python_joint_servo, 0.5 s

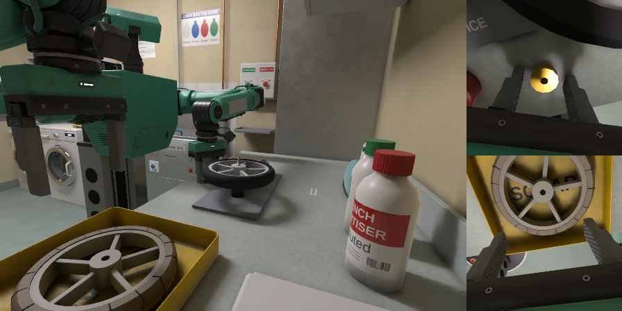R joints 106 88 -88 107 96 -107 24, 445 -551 159, 1 0 -100, -7 -100 0, 89. L joints 95 1 -97 103 -87 82 -109, 422 -126 15, 0 0 -100, -50 -86 0, 47. Torso joints 585. Base. Camera 710 -753 248, -30 93 -22, 95 31 2
right.servo_j([1.854, 1.536, -1.527, 1.865, 1.675, -1.871, 0.419])
right.gripper.move(0.089)
left.servo_j([1.654, 0.025, -1.699, 1.799, -1.525, 1.428, -1.902])
left.gripper.move(0.047)
torso.move(0.585)
base.move(0.000, 0.000, 0.000)

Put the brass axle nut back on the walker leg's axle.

left.servo_j([1.655, 0.025, -1.699, 1.796, -1.522, 1.429, -1.905])
left.gripper.move(0.000)
